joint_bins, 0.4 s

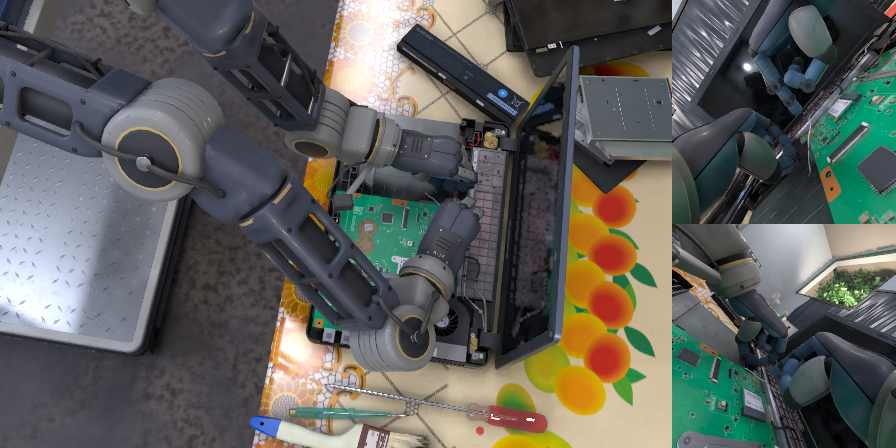R joints 5 94 -39 39 -61 -92 55, 867 -134 51, 23 58 -78, 28 73 62, 0, tips 17 37 67, 14 40 104, 5 36 62, -8 34 56. L joints -31 77 -13 82 28 -49 1, 874 -85 22, 60 -2 -80, -80 4 -60, 0, tips 14 -33 91, 16 -44 93, 6 -38 53, -9 -36 47. Torso joints 549. Camera 790 -483 936, -8 33 -94, 99 16 -2

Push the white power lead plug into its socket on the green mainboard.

128 128 128 128 128 128 128 0 128 128 128 128 128 128 128 128 128 128 128 128 128 129 128 127 128 128 128 0 128 128 128 128 128 128 128 128 128 128 128 128 128
